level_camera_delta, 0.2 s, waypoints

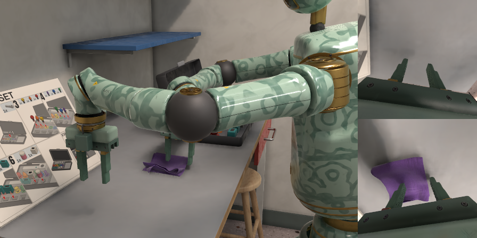R -4 438 1105, -6 100 3, 95 7 -32, 60. L -200 374 837, 0 100 -1, 95 -1 -32, 47. Base. Camera 469, 0 27 96, 100 1 0

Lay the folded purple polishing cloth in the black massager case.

R500515500500500500500 L500500500 B500500500
